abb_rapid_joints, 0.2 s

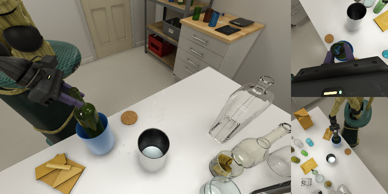R joints 48 17 -5 140 72 37 -142, 365 -188 1107, 52 24 -82, 41 -91 0, 29. Torso joints 794. Camera 635 -434 1439, -13 66 -74, 98 19 0
MoveAbsJ [47.9,17.4,-4.8,140.2,72.4,37.4,-141.9], vmax, fine, tool0;
g_MoveTo 29.4;
Set_torso [794.1];

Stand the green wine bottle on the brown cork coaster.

MoveAbsJ [47.7,15.4,-5.3,139.8,69.7,38.4,-138.8], vmax, fine, tool0;
g_MoveTo 0.0;
